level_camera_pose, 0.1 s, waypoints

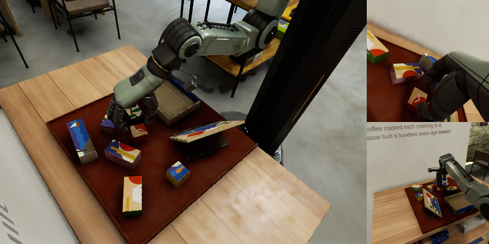R -82 505 432, 0 100 0, -94 0 -35, 49, tips 20 22 149, 31 90 150, 8 90 150, -13 48 80. Base. Camera 591, 8 75 66, 99 -10 0
R480626358500600500406500465049t500500500i500500500m500500500r500500500 B500500500

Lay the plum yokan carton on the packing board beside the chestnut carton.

R480633358500600500408500461049i501500500m501501500r500501500
